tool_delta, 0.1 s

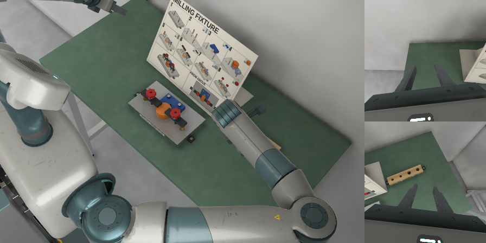R 240 1119 623, 41 90 13, 25 2 -97, 53. L -243 1121 1258, 37 77 53, 82 0 -57, 60. Camera 2124, 1 84 54, 100 -2 0

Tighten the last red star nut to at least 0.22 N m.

R538552526507512486505 L500500500
